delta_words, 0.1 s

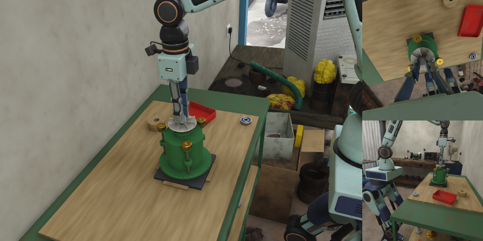R -32 467 707, 0 100 0, 37 0 93, 20. Base. Camera 683, -4 57 82, 100 7 0

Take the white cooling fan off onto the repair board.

R up 15 away 2 close 11 B500500500
